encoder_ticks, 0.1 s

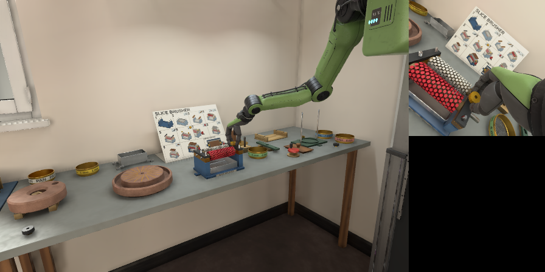R joints -7 37 92 -67 69, 414 -478 122, 1 -5 -100, 52 -85 5, 25, tips 15 29 125, 24 70 125, 6 67 126, -10 40 66. Torso joints 893. Base. Camera 627 599 438, -6 -97 -25, -100 8 -5
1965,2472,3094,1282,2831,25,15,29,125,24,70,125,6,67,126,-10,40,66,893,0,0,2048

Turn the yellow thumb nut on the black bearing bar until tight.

1965,2472,3095,1282,2831,8,16,40,122,23,62,124,6,59,124,-10,40,63,893,0,0,2048
